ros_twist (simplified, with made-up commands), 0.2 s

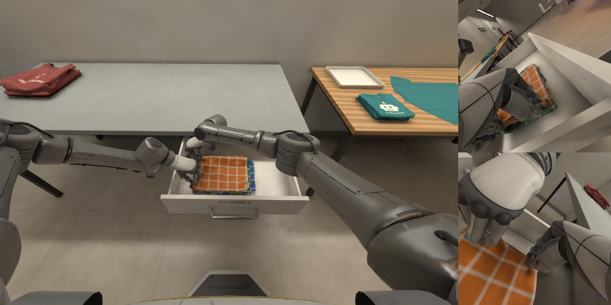R 664 157 707, 0 -4 -100, 9 100 -4, 0, tips 17 39 135, 24 53 135, 6 55 136, -11 52 132. L 544 159 702, 0 -12 -99, 0 99 -12, 0, tips 16 -38 135, 25 -54 136, 7 -55 136, -11 -52 131. Base. Head 0 49. Camera 135 2 1364, 66 0 -75, 0 -100 0

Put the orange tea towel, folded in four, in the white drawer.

right_twist: {linear: {x: 0.004, y: 0.005, z: -0.008}, angular: {x: 0.00, y: 0.00, z: 0.00}}
right_gripper: {position: 0.000}
right_thumb: {thumb_x: 0.000, thumb_y: 0.000, thumb_z: 0.000}
right_index: {index_x: 0.000, index_y: 0.000, index_z: 0.000}
right_middle: {middle_x: 0.000, middle_y: 0.000, middle_z: 0.000}
right_ring: {ring_x: 0.000, ring_y: 0.000, ring_z: 0.000}
left_twist: {linear: {x: 0.000, y: 0.006, z: -0.003}, angular: {x: 0.07, y: 0.00, z: 0.01}}
left_gripper: {position: 0.000}
left_thumb: {thumb_x: 0.000, thumb_y: 0.000, thumb_z: 0.000}
left_index: {index_x: 0.000, index_y: 0.000, index_z: 0.000}
left_middle: {middle_x: 0.000, middle_y: 0.000, middle_z: 0.000}
left_ring: {ring_x: 0.000, ring_y: 0.000, ring_z: 0.000}
cmd_vel: {linear: {x: 0.000, y: 0.000}, angular: {z: 0.00}}
head: {pan: 0.00, tilt: 0.00}
